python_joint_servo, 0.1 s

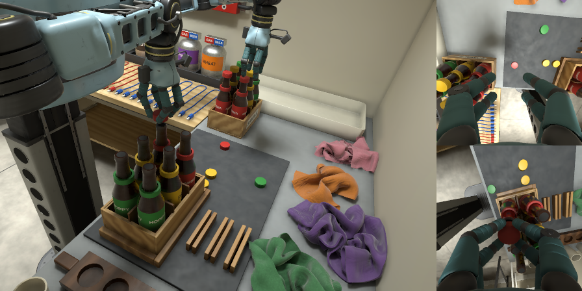R joints 101 18 -86 116 102 -92 112, 321 11 279, 0 0 -100, 97 -24 0, 8, tips 19 -12 130, 19 12 130, -19 15 130, -19 -16 130. L joints 119 74 -105 108 -78 100 -53, 429 350 311, 0 0 -100, 6 -100 0, 42, tips 19 29 131, 19 -29 132, -19 -29 131, -19 29 131. Torso joints 742. Base. Camera 651 -456 608, -28 76 -59, 90 42 11
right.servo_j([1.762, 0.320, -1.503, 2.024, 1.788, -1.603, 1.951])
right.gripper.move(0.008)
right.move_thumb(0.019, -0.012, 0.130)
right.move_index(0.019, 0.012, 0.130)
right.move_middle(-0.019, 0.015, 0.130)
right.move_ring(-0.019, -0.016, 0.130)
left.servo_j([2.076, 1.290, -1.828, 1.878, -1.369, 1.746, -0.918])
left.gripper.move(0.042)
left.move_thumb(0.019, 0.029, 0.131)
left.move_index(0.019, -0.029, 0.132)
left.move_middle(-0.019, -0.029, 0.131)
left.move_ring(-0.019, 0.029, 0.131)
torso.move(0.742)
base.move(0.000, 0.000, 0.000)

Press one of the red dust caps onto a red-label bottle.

right.servo_j([1.756, 0.318, -1.509, 2.023, 1.780, -1.597, 1.951])
right.gripper.move(0.000)
right.move_thumb(0.018, -0.006, 0.127)
right.move_index(0.020, 0.000, 0.124)
right.move_middle(-0.018, -0.001, 0.123)
right.move_ring(-0.018, 0.002, 0.122)
left.move_ring(-0.019, 0.030, 0.131)
